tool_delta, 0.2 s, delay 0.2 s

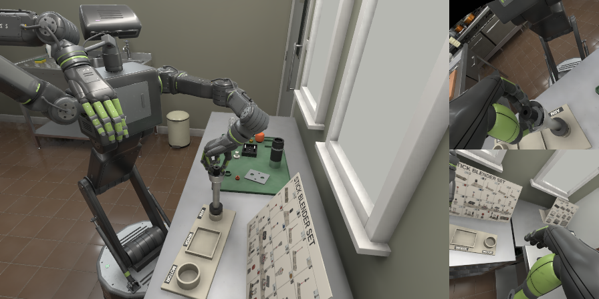R -265 279 563, 0 100 0, 78 0 -63, 96, tips 15 -12 123, 21 106 124, 4 106 125, -13 107 122, -28 104 102. L -8 493 710, -1 100 0, 98 1 -20, 15, tips 15 -33 123, 23 -64 125, 6 -62 124, -10 -43 56, -22 -42 51. Base. Camera 721, 2 51 86, 100 -3 0

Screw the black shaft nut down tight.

R501500500500500500500 L501500503500500510505t500504500i500496500m500496500r500501500l500500500 B500500500
